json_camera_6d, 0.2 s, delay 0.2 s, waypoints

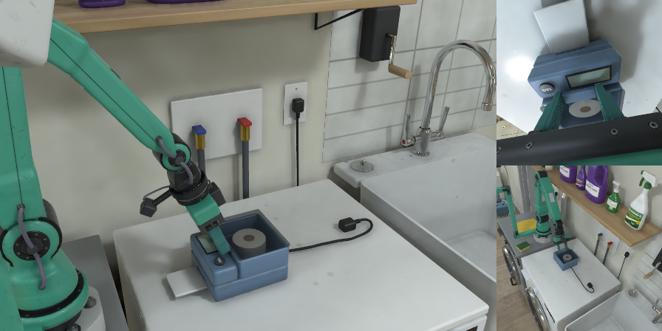R -60 143 933, 31 76 57, -43 -43 80, 50. Camera 1498, -1 -89 -46
{"arm": {"position": [-0.060, 0.143, 0.933], "rotation": [-0.849, 0.495, -0.188, -0.425, -0.427, 0.798], "gripper": 0.050}}

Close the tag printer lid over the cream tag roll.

{"arm": {"position": [-0.060, 0.142, 0.934], "rotation": [-0.850, 0.491, -0.190, -0.424, -0.426, 0.799], "gripper": 0.055}}
